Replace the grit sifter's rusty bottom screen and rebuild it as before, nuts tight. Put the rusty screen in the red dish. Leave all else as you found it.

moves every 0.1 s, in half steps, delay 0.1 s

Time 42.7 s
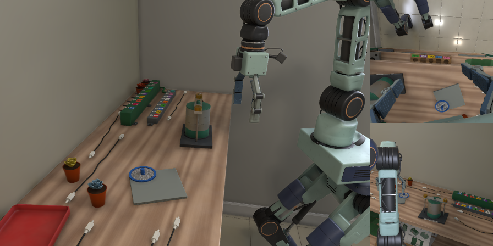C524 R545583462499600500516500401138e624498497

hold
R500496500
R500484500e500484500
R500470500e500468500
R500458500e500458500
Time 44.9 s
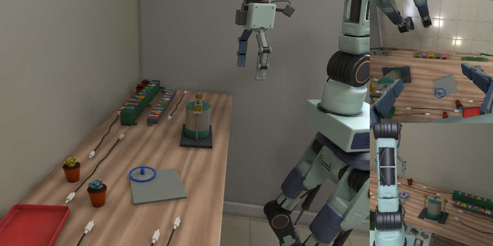C524 R545553462499600500516500401138e624468497

B501502499
B501506496
B502509494
B503512492
B505516490
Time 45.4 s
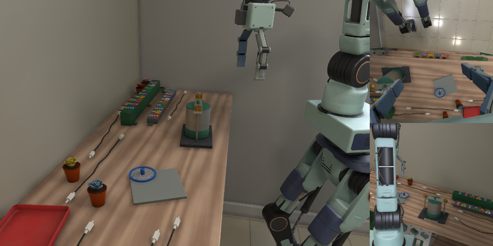C524 R544553460499600500515500401138e624468494

B506519487
B506522485
B507525484
B508527483
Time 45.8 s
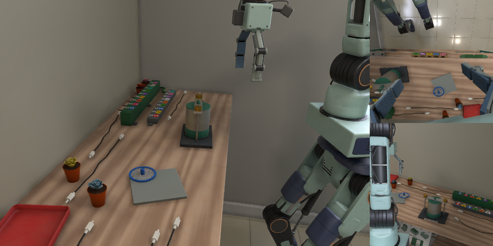C524 R541553455499600500511500401138e622468485

B508529481
B509531479
B510534477
B510535477
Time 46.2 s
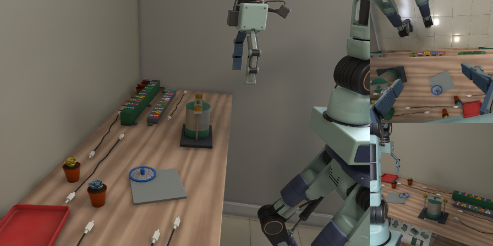C524 R537553448499600500505500400138e619468472

B510536476
B511537476
B511538475
B511539474
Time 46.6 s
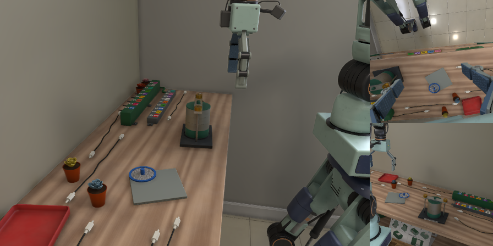C524 R531553440499600500498500400138e615468457

B511538475
B511538475
B511538475
B511538475
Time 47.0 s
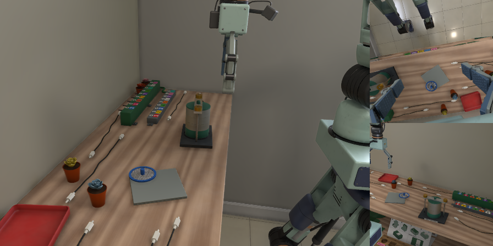C524 R524553431499600500490500401138e609468443

B511537476
B510534477
B510533478
B509531480
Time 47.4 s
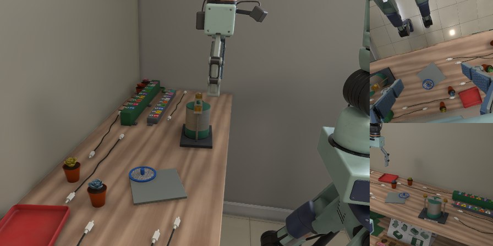C524 R516553424499600500483500402138e602468430

B508529481
B507527482
B507524484
B506521486
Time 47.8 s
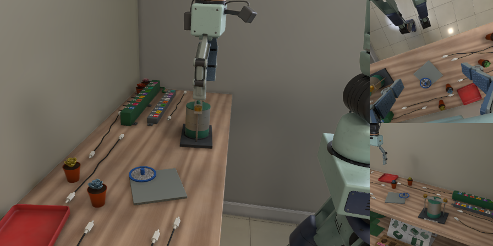C524 R511553418499600500477500403138e597468420

B505518488
B504515490
B503512492
B502508495
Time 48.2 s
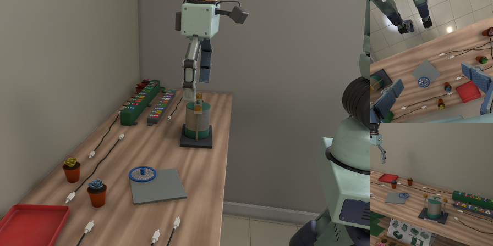C524 R507553415499600501474500404138e593468414

B502505497
hold
hold
hold
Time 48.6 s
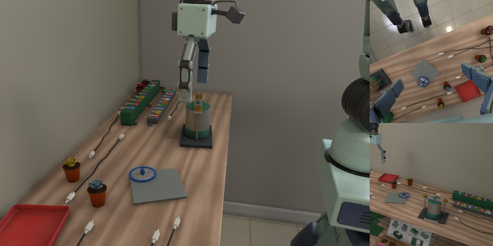C524 R506553415499600501473500404138e593468413

hold
hold
R509504529500508500482
R520508561499516498500
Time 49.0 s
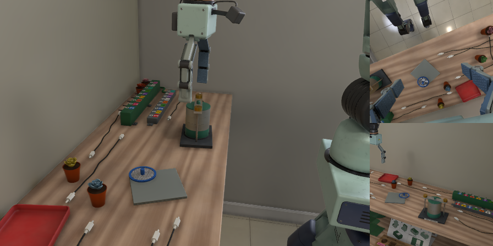C524 R506554417499600501471501404138e593468413

R528510586499520498500
R530514598500524500500
R531514599500526500500
R532512601500526500500
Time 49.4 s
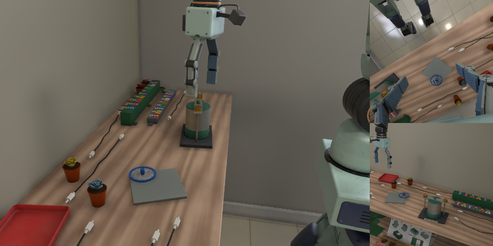C524 R513556437500600499455499411120e596468416

R532514604502526499500
R531514602502524499500
R531514602502526499500
R531514602503526500500
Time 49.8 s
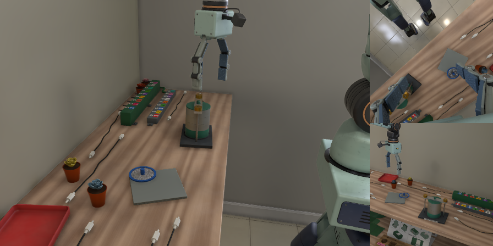C524 R520559459500600499438499421120e594468419

R529514601503526500500
R531512599500526500500
R532514604500526500500
R532514601502524499500
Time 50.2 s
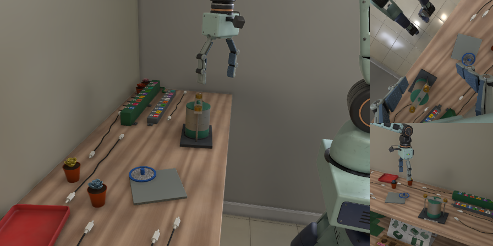C524 R527562482500600499424499435120e588470424

R527512585503522500500
R521508569503518500500
R511504538
R503502513
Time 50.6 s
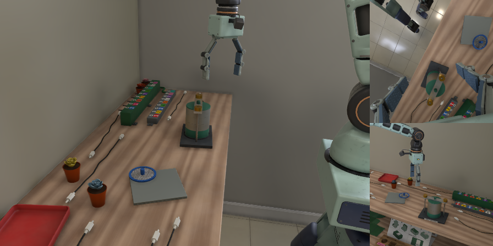C524 R531564497500600499417500445120e583472430

hold
hold
R485516510500512500460
R470532520500526500460
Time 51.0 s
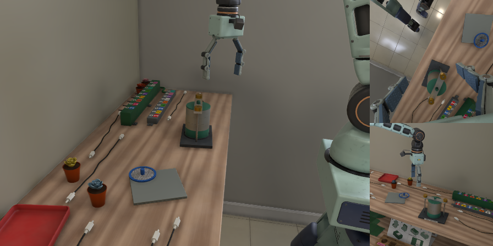C524 R530565497500600500415500448119e582472431

R461542528502530499460
R458544530502532499460
R458544530500532500460
R458544530501532502466
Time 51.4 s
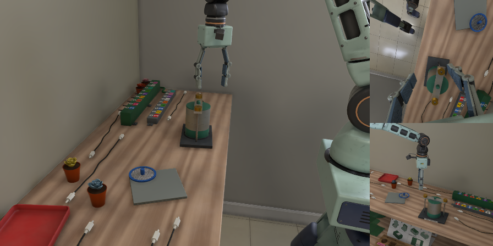C524 R521575504501600500405501469068e571478437

R462542526501530502500
R468534521501526502500
R480520514501516502500
hold
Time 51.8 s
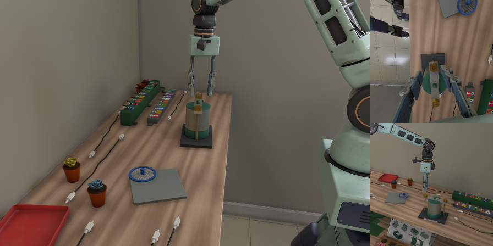C524 R514582508500600500401500488048e563484441

hold
hold
R498516501
R498532501
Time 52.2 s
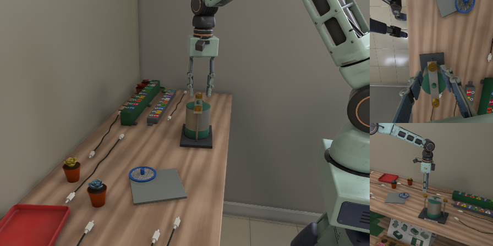C524 R514583508500600500401500488048e563484441

R498538501
R500538503
R501538502
R498532501500506500489
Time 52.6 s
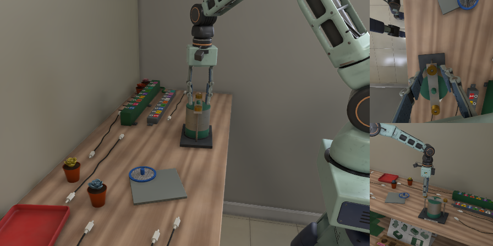C524 R514592509500600500401500488048e560486443

R499518498500542500500
R500508500500578500500
R500500500500594500500
R500500500500600500500
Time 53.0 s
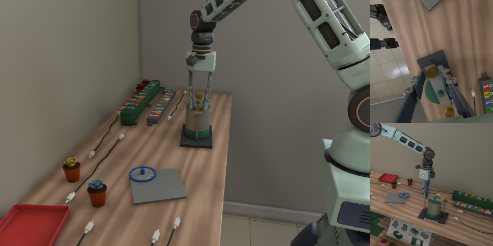C524 R514594509500600500406500535037e557488441

R500500500500600500500
R500500500499600498500
R500500500499598498500
R500500500502598499500
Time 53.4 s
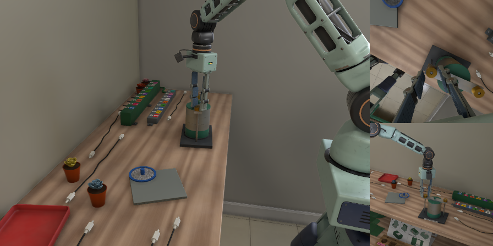C524 R514594509500600500455500590037e552490438

R500500500502600499500
R500500500500600500500
R500500500500600500500e472518479
R500500500500598500500
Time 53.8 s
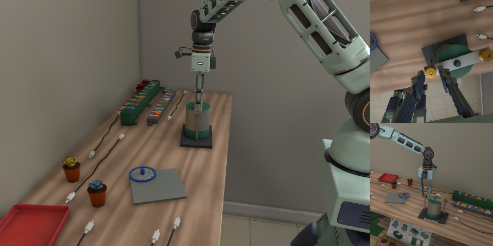C524 R514594509500600500529500596037e547493434

R499500498499598498500
R500500500499592498500
R501502502502556499500
hold
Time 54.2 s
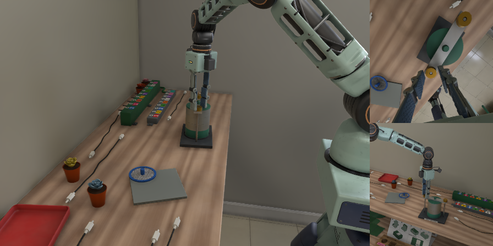C524 R514594509500600500579500561037e543496431

R500500500500502500500
R498500501500500500481
hold
R500500500
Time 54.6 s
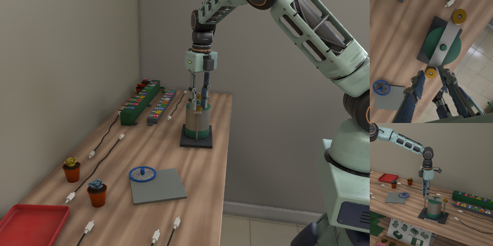C524 R514594509500600501580500560029e543496430

hold
hold
hold
hold
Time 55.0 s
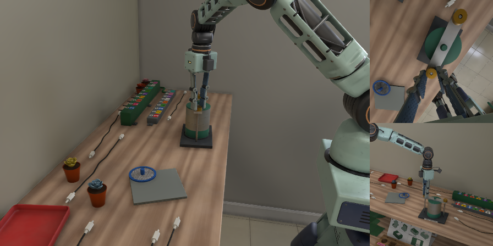C524 R513594509500600501580500561026e543496430

hold
R503500500500454500500
R503500500500406500500
R503500500500388500500
R503500500498388501500
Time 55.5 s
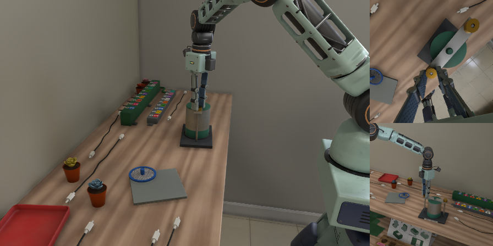C524 R513594509500600501546499589026e546493433

R503500500498386501500
R503500500500390500500
R503500500500388500500
R503500500500388500500
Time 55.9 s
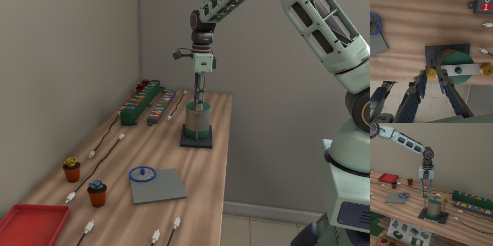C524 R514594509500600501465499594026e552490437

R503498500500388500500
R503498500500386500500
R503498500500388500500
R503498500498390501500
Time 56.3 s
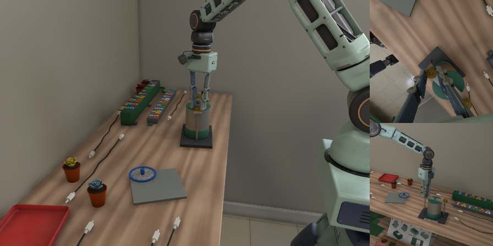C524 R514594509500600501407500536026e557487442

R503498500498388501500
R503498500500390500500
R502498499500390500500
R502498499500388500500
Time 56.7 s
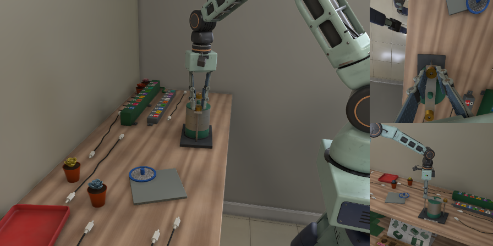C524 R514594509500600500410500456026e562486446

R502498499498386501500
R502498499498388501500
R502498499500390500500
R502498499498388501500
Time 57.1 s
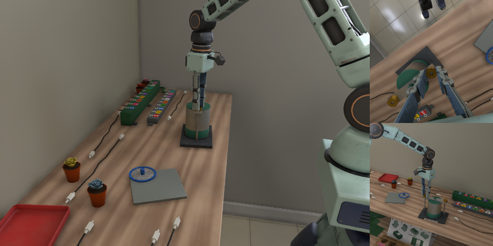C524 R514594509500600501474501403026e566486450

R502498499498388501500
R502498499500390500500
R502498499500390500500
R502498499498390501500
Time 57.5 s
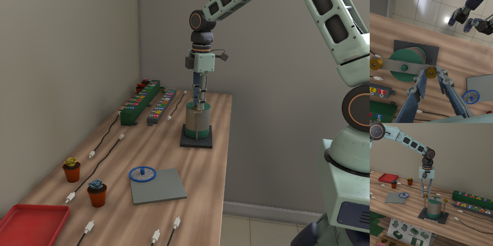C524 R514594509500600501554500416026e570485454

R502498499498386501500
R502498499500390500500
R502498499500390500500
R502498499498388501500
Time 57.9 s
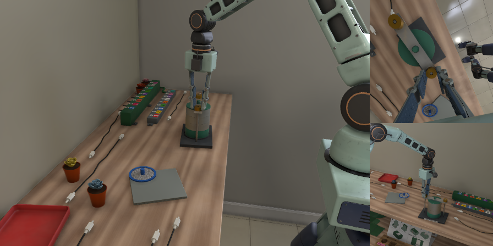C524 R514594509500600501599500483026e574486458

R502498499498386501500e514502514
R502498499498394501500
R502498499500434500500
hold
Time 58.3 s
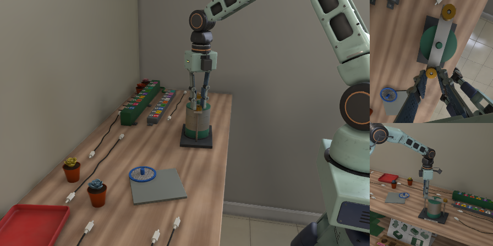C524 R514594509500600500582499558026e577487461

hold
R502498499498500501500
hold
hold
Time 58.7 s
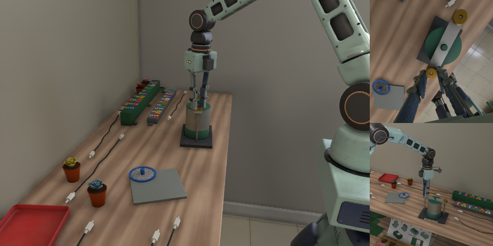C524 R514594509500600500579500561026e577487461

R502498499500502500511
hold
hold
hold
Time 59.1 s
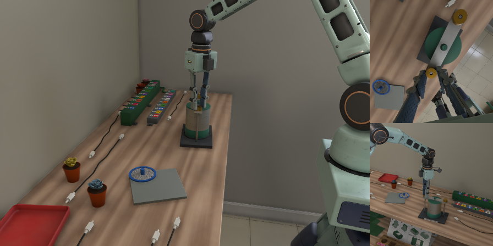C524 R514594509500600500579500561037e577487461

R499500498500508500500
R500500500500546500500
R498500501500588500500
R498500501500606500500
